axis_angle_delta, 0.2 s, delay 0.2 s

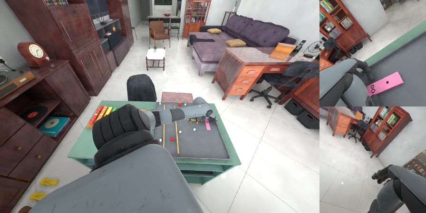R 336 -502 469, 0 0 -100, 100 0 0, 96, tips 17 -13 122, 29 106 123, 6 107 125, -18 107 121. L 638 328 5, 0 -1 -100, -93 38 0, 18, tips 17 -22 108, 26 -70 109, 6 -44 75, -13 -40 67. Base. Head 62 46. Camera 88 71 681, 33 61 -72, 88 -47 0

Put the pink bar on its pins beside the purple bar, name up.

right position: 0.0 0.0 0.0; thumb: 0.0 0.0 0.0
left position: 0.0 0.0 -0.1; gripper: 0.9; thumb: 0.0 -0.5 0.0; index: 0.0 0.8 0.0; middle: 0.0 0.0 -0.1; ring: 0.0 0.0 0.0
base: 0.0 0.0 0.0
